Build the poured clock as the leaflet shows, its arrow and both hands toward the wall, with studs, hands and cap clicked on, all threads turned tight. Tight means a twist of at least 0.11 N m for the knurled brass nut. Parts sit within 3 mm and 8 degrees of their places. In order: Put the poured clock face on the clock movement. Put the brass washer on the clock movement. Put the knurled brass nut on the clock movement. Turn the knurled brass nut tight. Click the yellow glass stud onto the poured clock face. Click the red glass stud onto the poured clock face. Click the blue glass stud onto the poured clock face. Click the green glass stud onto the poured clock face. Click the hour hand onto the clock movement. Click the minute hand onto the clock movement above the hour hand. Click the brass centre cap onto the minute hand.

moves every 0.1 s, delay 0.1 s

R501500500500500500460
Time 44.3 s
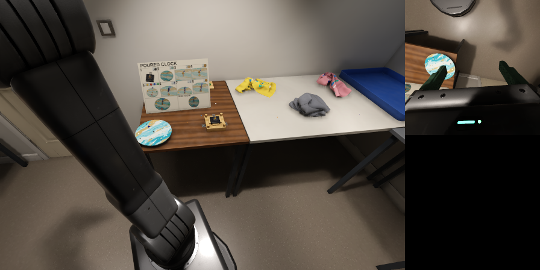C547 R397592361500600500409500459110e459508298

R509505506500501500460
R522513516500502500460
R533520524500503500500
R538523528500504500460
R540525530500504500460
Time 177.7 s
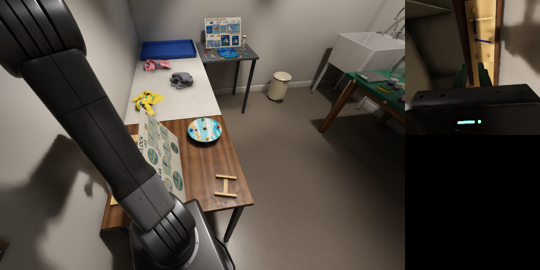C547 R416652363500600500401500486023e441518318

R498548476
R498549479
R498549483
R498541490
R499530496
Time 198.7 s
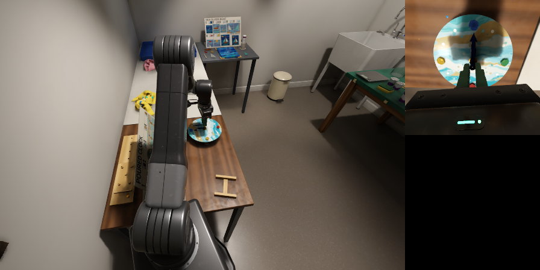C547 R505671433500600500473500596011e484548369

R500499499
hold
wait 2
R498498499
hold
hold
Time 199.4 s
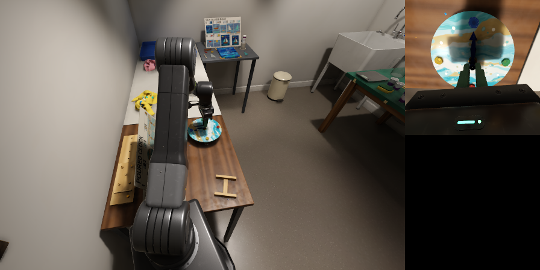C547 R505671433500600500472500596011e484548370

hold
R499500498
R499502498
R499504498
R499505499
R500504499
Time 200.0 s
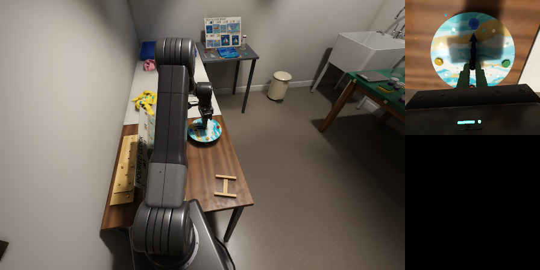C547 R505673433500600500472500596011e484549370

R500504499
R500505499
R500506499
hold
hold
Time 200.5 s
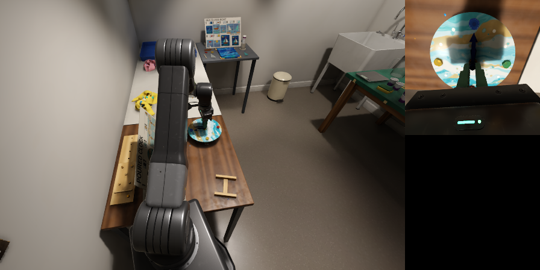C547 R505673433500600500472500596011e484549371

R500501499
R500497499
R500496499
R500497499
R500500499
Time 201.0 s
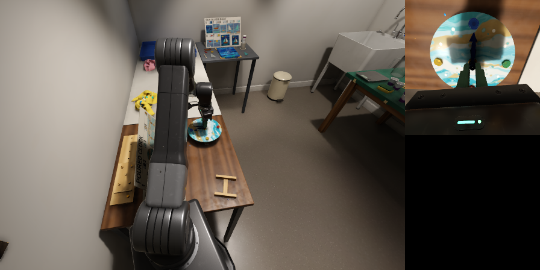C547 R505672433500600500472500596011e484549370

R500503499
R499504499
R499503499
hold
R500501499
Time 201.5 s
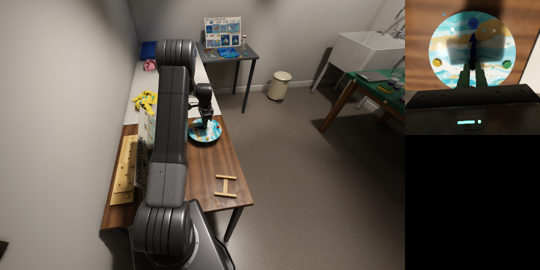C547 R505674433500600500472500596011e484550371

hold
hold
hold
hold
R499501498
R499503498
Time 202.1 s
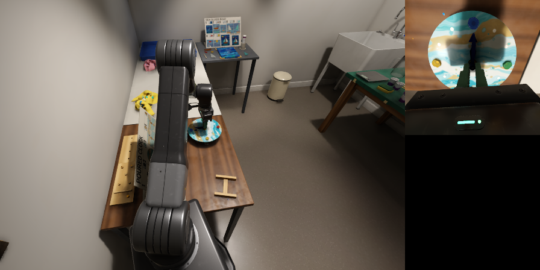C547 R505674433500600500472500596011e484550371

R500505499
R500506499
hold
hold
R499502499
